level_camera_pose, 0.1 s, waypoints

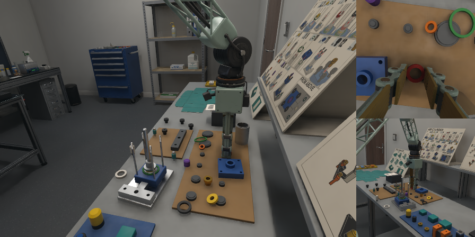R 156 415 624, 0 100 0, 26 0 96, 37. Camera 1248, -2 42 91, 100 5 0
R539604406500600500526500596037

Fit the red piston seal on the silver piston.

R539599406501600500527500596029
